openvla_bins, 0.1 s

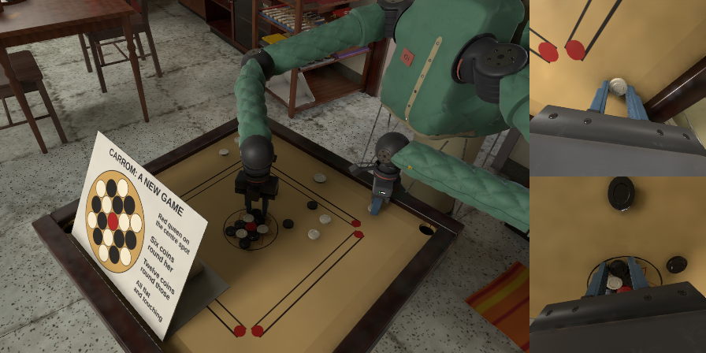R -23 95 1113, -2 75 66, 97 18 -17, 35. L 321 87 1130, -3 75 66, 29 -63 72, 30. Base. Camera 819, 2 -75 -66

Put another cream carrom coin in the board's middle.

128 128 128 128 128 128 98 128 128 128 128 128 128 52 128 128 128
